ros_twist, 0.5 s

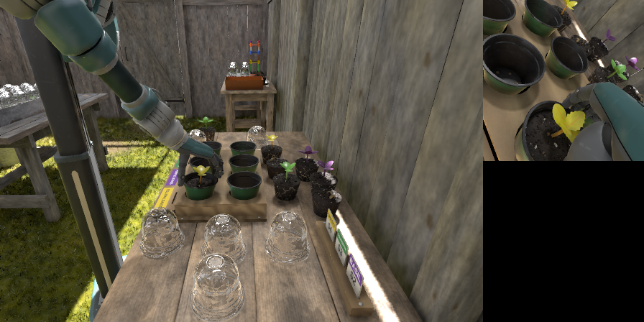R 267 -328 104, 0 2 -100, 97 25 0, 92, tips 15 -7 124, 21 99 125, 4 100 125, -13 97 122, -28 98 106. Base. Camera 153 -1007 470, 31 85 -43, 94 -34 -1

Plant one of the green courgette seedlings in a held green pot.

twist: {linear: {x: 0.003, y: -0.001, z: 0.048}, angular: {x: 0.00, y: 0.00, z: 0.00}}
gripper: {position: 0.096}
thumb: {thumb_x: -0.001, thumb_y: 0.000, thumb_z: 0.001}
index: {index_x: 0.000, index_y: 0.008, index_z: 0.000}
middle: {middle_x: 0.000, middle_y: -0.002, middle_z: 0.001}
ring: {ring_x: 0.000, ring_y: 0.008, ring_z: 0.000}
little: {little_x: -0.002, little_y: 0.006, little_z: -0.003}
cmd_vel: {linear: {x: 0.000, y: 0.000}, angular: {z: 0.000}}
